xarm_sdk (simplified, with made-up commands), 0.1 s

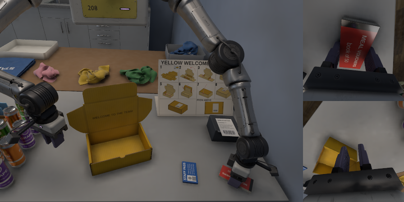R 431 -196 164, 0 0 -100, -54 -84 0, 24. L 542 459 14, 0 0 -100, 77 -64 0, 57. Base. Camera 907 42 664, -80 14 -59, 14 99 6
right.set_servo_cartesian([431.2, -196.1, 163.8, 179.9, 0.3, -32.5])
right.set_gripper_position(215)
left.set_servo_cartesian([542.0, 458.8, 13.8, 179.8, -0.1, 50.1])
left.set_gripper_position(518)
base.move(0.0, 0.0, 0.0)

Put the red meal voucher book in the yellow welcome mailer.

left.set_servo_cartesian([535.6, 437.4, 25.8, 179.8, -0.1, 48.6])
left.set_gripper_position(473)
base.move(-0.1, 0.0, 0.0)
